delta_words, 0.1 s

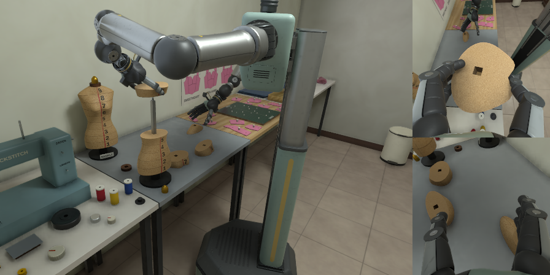R -18 557 1495, -64 61 -46, -58 1 81, 126, tips 0 -76 145, 23 74 147, 0 74 146, -23 74 146. L -197 263 1017, 40 63 66, 81 11 -58, 93, tips 0 53 145, 23 -38 146, 0 -57 146, -23 -52 146. Base. Camera 674, 2 41 91, 100 -5 0

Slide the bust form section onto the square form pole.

R right 0t500499500i500500500m500500501r500500500 L right 1 down 5 near 1 tipleft 1 close 15t500480500i500500500m500523500r500516500 B500500500
